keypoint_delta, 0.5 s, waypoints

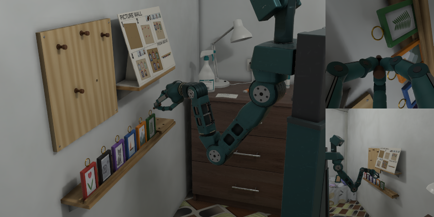R -41 530 1606, -70 61 38, 4 56 -83, 3, tips 0 -11 152, 8 5 151, -8 5 152. Base. Camera 1473, -1 32 95, 100 4 0

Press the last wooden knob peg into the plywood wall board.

R466483390471456496465452504t500507496i491495495m510495494 B500500500
